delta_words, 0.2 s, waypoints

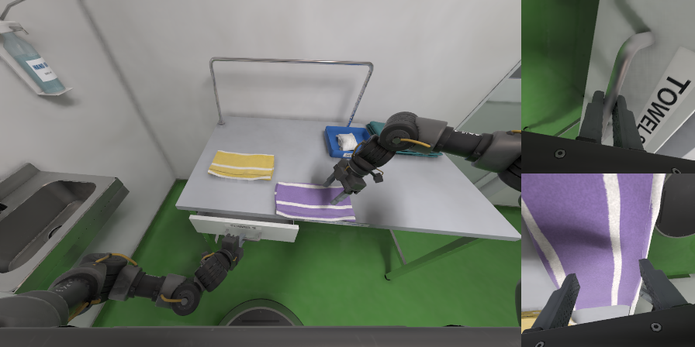R 257 518 384, -37 93 -4, 8 0 -100, 70. L -76 703 290, 34 58 74, 6 -80 59, 12. Base. Head 0 47. Camera 1402, 0 73 68, 100 0 0

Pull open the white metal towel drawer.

R right 0 tipaway 0 L near 40 tipaway 1 close 12 B500500500 E499500
